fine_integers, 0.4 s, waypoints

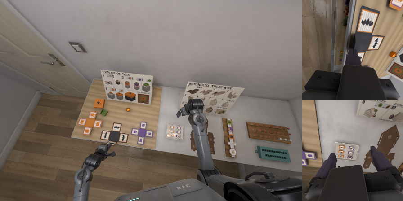R 359 -293 202, 0 0 -100, 0 -100 0, 94. L 260 309 84, 37 -13 -92, 87 -31 39, 0. Base. Camera 215 -11 989, 35 -7 -93, -20 -98 0
35852,-29300,20165,31413,0,4,9400,26036,30896,8400,22804,16140,3326,0,0,0,0

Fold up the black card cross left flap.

35870,-29326,20212,31416,0,1,9400,29105,29854,8943,25832,18321,-206,0,-2,0,-4
